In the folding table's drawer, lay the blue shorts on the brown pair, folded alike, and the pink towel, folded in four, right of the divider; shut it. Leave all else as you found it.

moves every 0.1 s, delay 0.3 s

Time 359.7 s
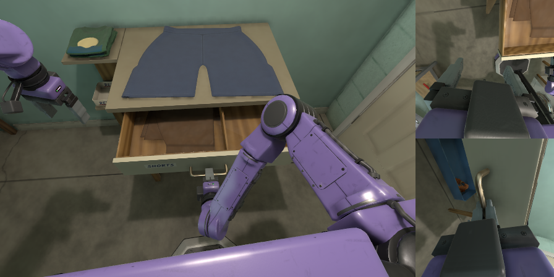C558 R501673321494547588496412546010e542585314 L401612337501600500598499480094e407516264 E492558

hold
hold
R502500490
R502500486
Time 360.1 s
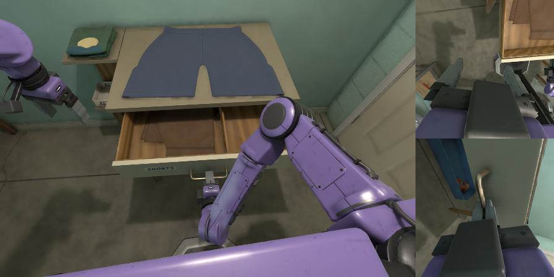C558 R501673319494547588496412546010e542586314 L401612338500600500598500480094e407516264 E492558

R502500483
R502500482
R502500482
R502500482
R502500483
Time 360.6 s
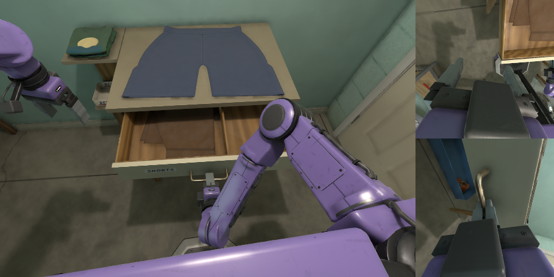C558 R501673317494547588496411546010e542588313 L401612337500600500598499480094e407516264 E492558

R502500483
R502500482
R502500482e503510498
R502500482
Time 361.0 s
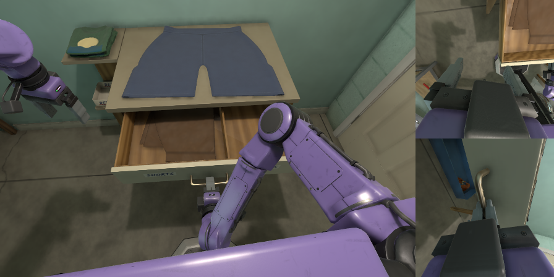C558 R501673313494546588496411546010e542590313 L401612337500600500598500480094e407516264 E492558

R502500483
R502500486
hold
hold
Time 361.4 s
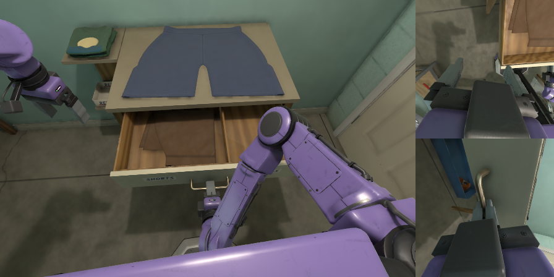C558 R501672309494547588496411546010e542593312 L401612337500600500598500480094e407516264 E492558

hold
R501500504
R500500515
R499500527
R499499537
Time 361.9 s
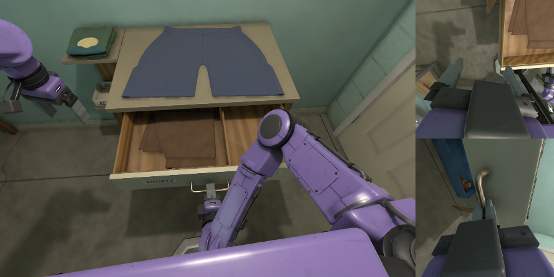C558 R502672308494547588496412546010e542593312 L401612338500600500598500480094e407516264 E492558

R498499541
R498499540e505482505 L500502503499500500500
R499499539
R499499538
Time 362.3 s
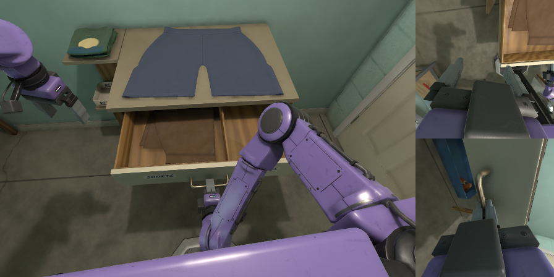C558 R501673315493548587496412548010e541586315 L401612338500600500598500480094e406516265 E492558

R499499540
R498499540
R498500540
R498500539
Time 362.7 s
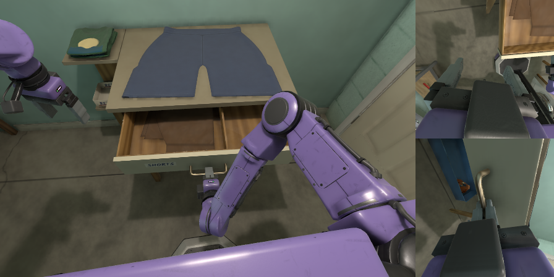C558 R500673327492549587496413548010e542581316 L401612338500600500598500480094e406516266 E492558

R498500539e502493501
R498500539e503495501
R498500539e502494501
R498500539e502494501
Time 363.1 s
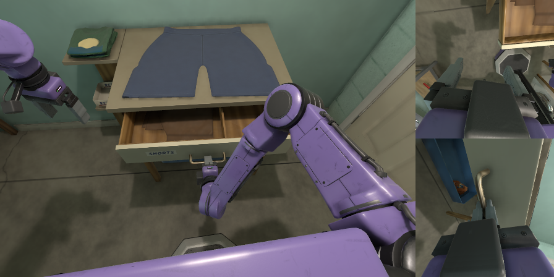C558 R499673338492548587496412548010e542577317 L401612338500600500598500480094e406516266 E492558

R498500539e502495501
R498500538
R499500528
hold
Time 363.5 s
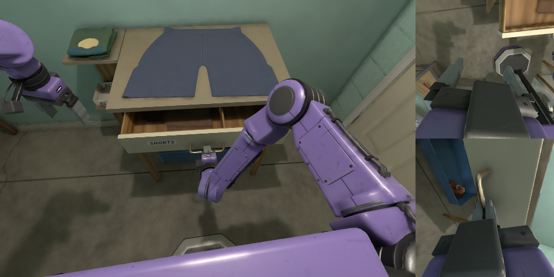C558 R498673350492548587496412548010e543575317 L401612338500600500598500480094e406516266 E492558

R500500509
hold
hold
R500500504501501500528 L505502504501496501497
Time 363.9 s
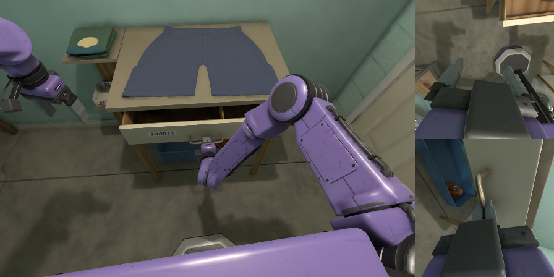C558 R498672356492548587496412548010e544573317 L401611338500600500598500480094e407516265 E492558

R500499500 L510503507503492501494
R501493487 L515504509504489501500
R503484470499501500500 L516503508505488501497
R505478464497503501500 L516502507505487501500
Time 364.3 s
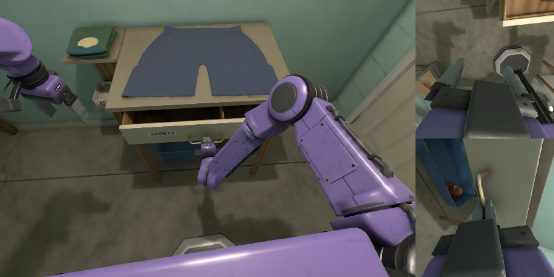C558 R498672357493548588496412547031e544573317 L402611338500600501598500482088e408515265 E492558

R507477468494505502503 L515502507505487502500
R509479478490508504500e518479503 L515503508504487502500e515495506
R511480485487510505500 L515504509504488501495e515495506
R512481490485512506500 L515503508504488501500e516496506
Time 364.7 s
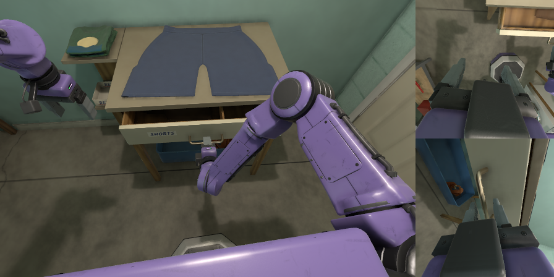C558 R499666346495550586498414550041e545568317 L408613342497600507600503499085e414514267 E492558

R512480491484512506504 L515503508505488501497
R511480492484512506500 L515502507505488501500
R511480491484512506500 L515503508505488501497
R511481492484512506500 L515503508504488501500
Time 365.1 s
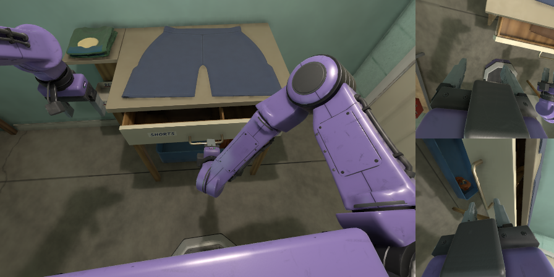C558 R503661342501562578509422562045e554560317 L412615344495599510599504512077e420513269 E492558

R511480492483512506504 L515503508504488501497
R512479493483512506500 L515503508505487502500
R512477492483512506500e531484491 L515503507505487502497
R512476493484513506500e532485490 L515503507505488501500
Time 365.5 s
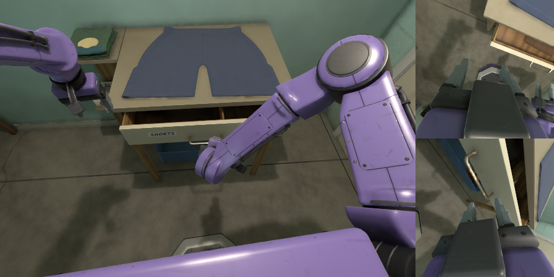C558 R507654339506576564524436573049e563552316 L417616347492599514596504527071e427512271 E492558

R512476493484513505503e531488490 L515502507504488501497
R512475493484512505500 L515503508504488501500
R511475493484512506500 L514503508505488501497
R512475494483512506500 L515503508505488501500
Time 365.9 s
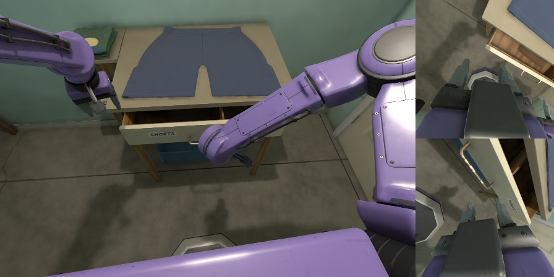C558 R511646336508588547540454579052e574546313 L423617349487597518591504541065e436513272 E492558

R511474494483512506503 L515503507505488501497
R511474494483512506500 L515502507504488501500
R510475494485511506500 L513503506504488501500e518506503
R507483495489508504500 L509502505503492501500e502503503
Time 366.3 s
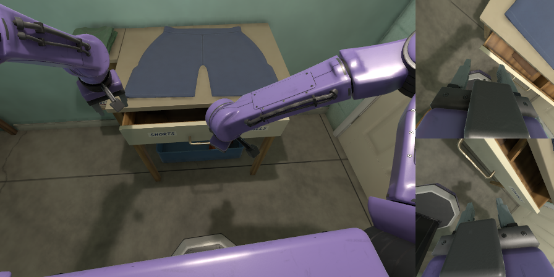C558 R515637334507596527554474580055e585543308 L428618352483596521584503555059e445514274 E492558

Le486499502
Le474497502
L499500500500500500500e470498502
R501498500499501500500 L501500500500499500497e473500502
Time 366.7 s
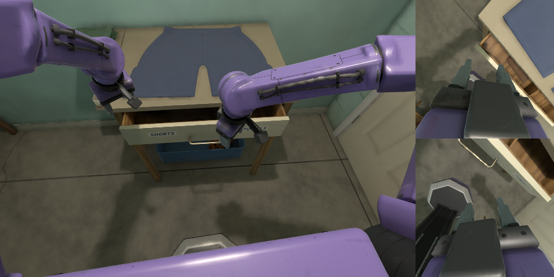C558 R518629332503599510565490576055e590542305 L432619354479595523576502565059e447515275 E492558

R505490498494505502500 L506501503502495500500e490502503
R508483496490508503500 L510501504503492501500e506504503
R506485496491507503500 L509501504e512503503
hold
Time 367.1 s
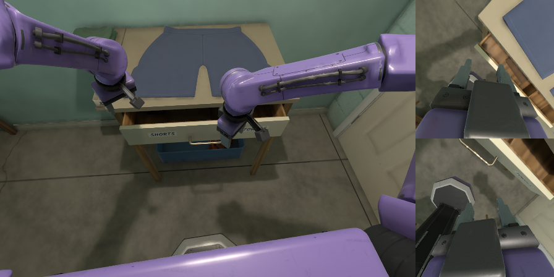C558 R518629332503600509565491575055e592542304 L432619354478595523575501566056e439515276 E492558

hold
hold
hold
hold
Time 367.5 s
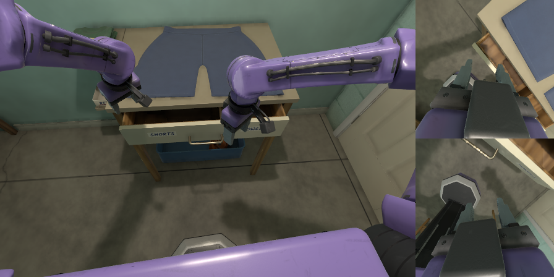C558 R520624331500600500571500571055e593541303 L435619355476594524571500571056e441516276 E492558

hold
hold
R500499500
hold
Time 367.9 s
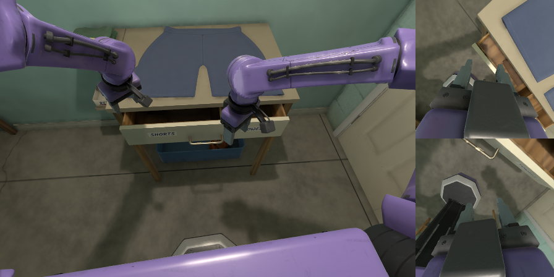C558 R520625331500600499571500571055e594541303 L435619355476594524571500570056e441516276 E492558

hold
B501500500
B506500502
B515500506
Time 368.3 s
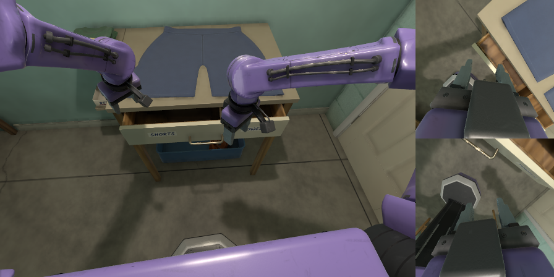C558 R520624331500600499571500571055e594541303 L435619355476594524571500570056e442516276 E492558

B525500510
B536500514
B545501517
B553501521
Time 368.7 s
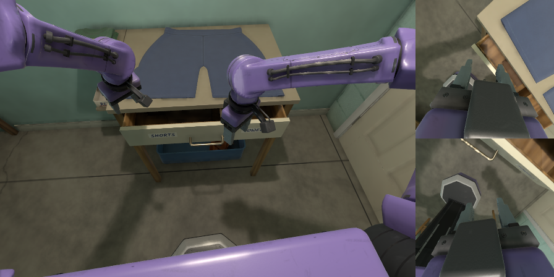C558 R520624331500600500571500571055e593541306 L435619356476594524571500570056e441516279 E492558

R499501501 L499501501500499500500 B559501522
B565501523
B569502526
L499501501 B571502527
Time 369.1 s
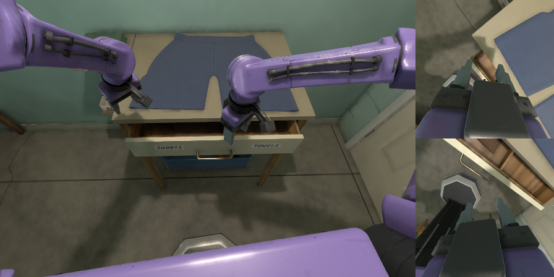C558 R520624331500600500571500571055e592541307 L435619356476594524571500570056e441516279 E492558

B571502526
B570502525
B568502525
B564501523
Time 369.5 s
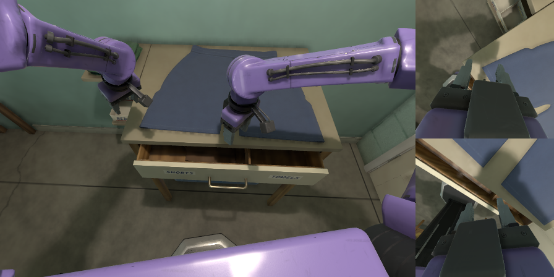C558 R520624331500600499571500571055e592541307 L434619355476594524570500571056e441516279 E492558

B558501520
B551501519
B543501517
B534501512
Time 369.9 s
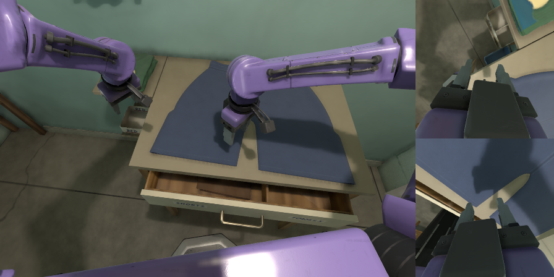C558 R520625331500600499571500571055e593541306 L434619355476594524570500571056e441516278 E492558

B524500508
B513500504
L502498498 B505500499
B502500489
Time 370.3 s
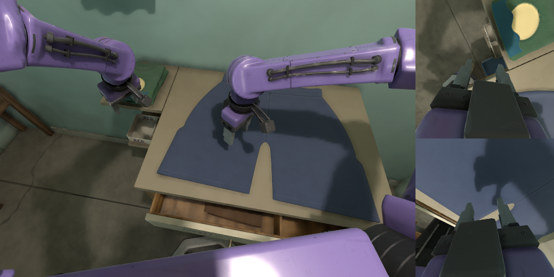C558 R520625330500600499571500571055e594541302 L435620355476594524570500571056e442516275 E492558

B503500474
R501500500 L501500501 B505500459
R502501502 B508500447
L502500502500501500500 B510500436
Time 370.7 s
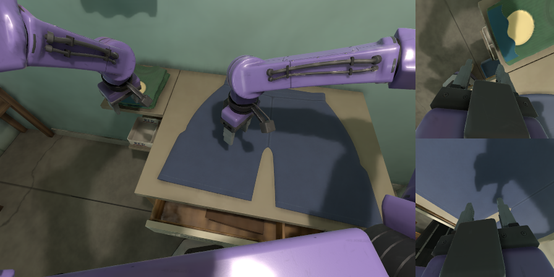C558 R520624331500600500571500571055e595541303 L435619356476594524570500571056e443516278 E492558

R502500500 B511500428
L501500500 B511500423
B512499422
L501500500 B512499424
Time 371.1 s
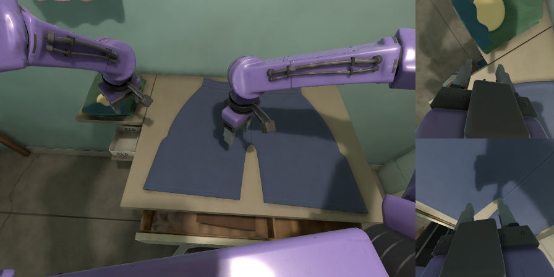C558 R520624331500600499571500571055e596541301 L435619356476594524571500571056e443516278 E492558

B511500429
B510500436
B508500446
R499499499 L499499498 B506500458
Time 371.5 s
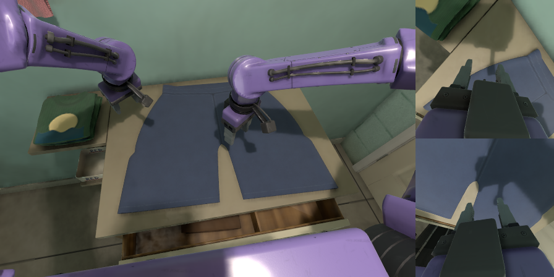C558 R520624331500600499571500571055e596541301 L435619356476594524571500570056e443516278 E492558

B504500473
B502500488
R497500500 L497500499
B500500500
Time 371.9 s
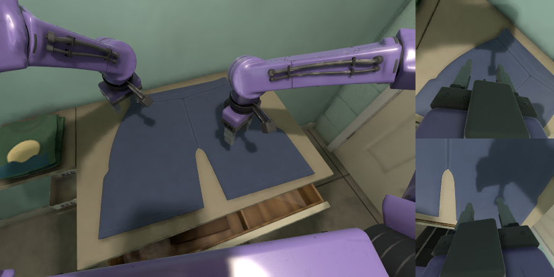C558 R520624331500600499571500571055e594541302 L435619356476594524571500570056e442516277 E492558

B501500498
B501500495
R501500500 B501500493
B501500491
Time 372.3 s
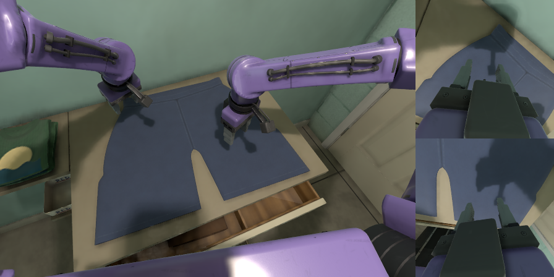C558 R520624331500600500571500571055e594541303 L435619356476594524571500570056e442516276 E492558

B502500490
B502500489
B502500487
B502500486
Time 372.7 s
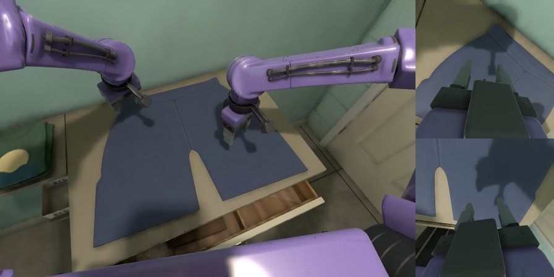C558 R520624331500600499571500571055e594541303 L435619355476594524571500570056e442516277 E492558

B502500485
B502500485
B503500484
B503500483
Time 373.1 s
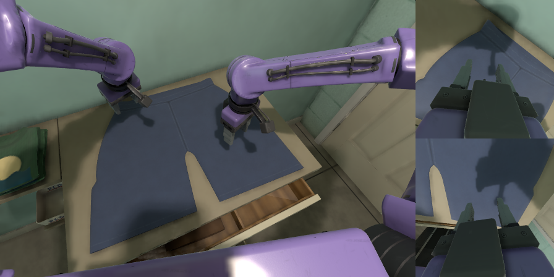C558 R520624331500600499571500571055e594541302 L435619355476594524571500570056e442516277 E492558

B503500482
B502500482
B503500482
B503500481
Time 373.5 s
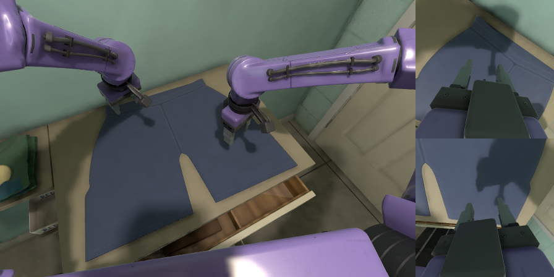C558 R520624331500600499571500571055e594541302 L435619355476594524571500570056e442516277 E492558

B503500481
B503500482
B503500482
B503500482
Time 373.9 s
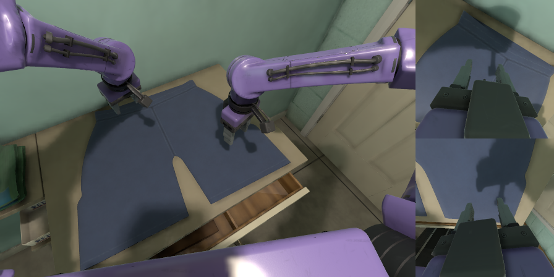C558 R520624331500600500571500571055e594541302 L435619356476594524571500570056e442516277 E492558

B502500483
B502500484
B502500485
B503500485
